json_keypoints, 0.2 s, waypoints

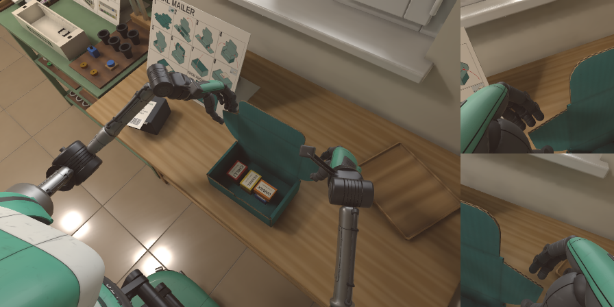R 641 -142 166, -2 41 -91, 100 4 -1, 34, tips 15 22 124, 24 71 125, 7 71 125, -10 40 66, -21 39 60. L 627 155 170, 2 -41 -91, -100 -3 -1, 34, tips 15 -22 124, 21 -72 125, 4 -71 125, -12 -72 122, -27 -75 110. Base. Camera 267 -259 870, 33 39 -86, 65 -75 -9
{"right": {"points": [644.1, -190.6, 275.7, 614.2, -142.8, 166.3, 668.5, -140.7, 165.9], "thumb": [15.3, 22.0, 124.1], "index": [23.9, 71.3, 125.2], "middle": [6.5, 71.4, 125.2], "ring": [-9.9, 40.2, 66.1], "little": [-21.2, 38.8, 59.8]}, "left": {"points": [625.4, 204.4, 279.3, 600.1, 154.2, 169.8, 654.5, 155.6, 170.2], "thumb": [15.0, -22.1, 124.1], "index": [21.2, -71.5, 125.4], "middle": [4.1, -71.4, 125.4], "ring": [-12.1, -72.4, 121.8], "little": [-27.4, -75.4, 109.5]}, "base": [0.0, 0.0, 0.000]}

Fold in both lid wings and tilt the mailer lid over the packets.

{"right": {"points": [643.0, -190.4, 276.2, 616.3, -142.5, 166.9, 664.1, -140.6, 166.4], "thumb": [15.3, 26.0, 124.2], "index": [23.9, 67.3, 125.2], "middle": [6.6, 66.4, 125.2], "ring": [-9.9, 40.3, 65.5], "little": [-21.3, 38.8, 59.6]}, "left": {"points": [625.6, 204.4, 279.8, 604.0, 154.3, 170.4, 651.1, 155.4, 170.7], "thumb": [15.0, -26.1, 124.1], "index": [21.2, -66.5, 125.4], "middle": [4.1, -66.4, 125.4], "ring": [-12.1, -67.4, 121.8], "little": [-27.4, -71.4, 109.5]}, "base": [0.1, 0.0, 0.000]}
